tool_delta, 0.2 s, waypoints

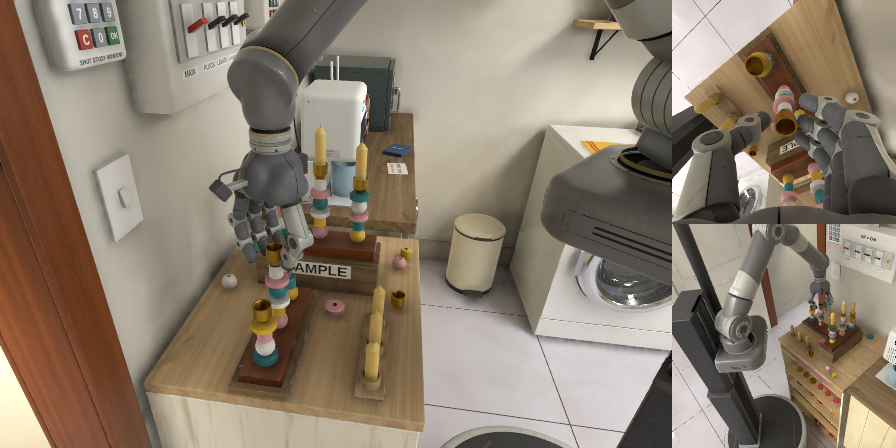R -91 372 580, -1 100 1, -71 -1 71, 36, tips 0 -31 176, 30 28 178, 0 29 178, -30 28 178. Base. Camera 564, 1 48 87, 100 -2 0

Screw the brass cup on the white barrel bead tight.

R499500501501500447501t500500500i500500500m500500501r500500500 B500500500
